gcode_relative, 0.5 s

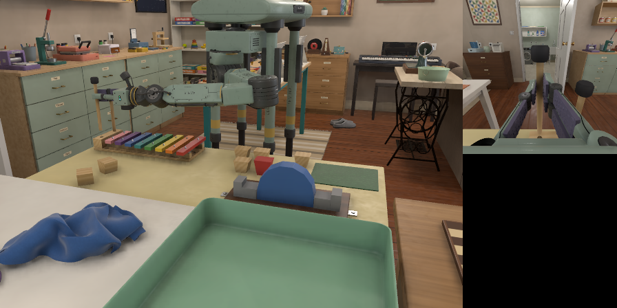R 621 -301 204, 21 -98 -5, -98 -21 0, 10. Base. Camera 1542 820 471, -80 -49 -34, -52 86 0

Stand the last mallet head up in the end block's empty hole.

G91 G1 X0.4 Y2.6 Z-19.0 A-0.6 B0.4 C-0.5 S0.0
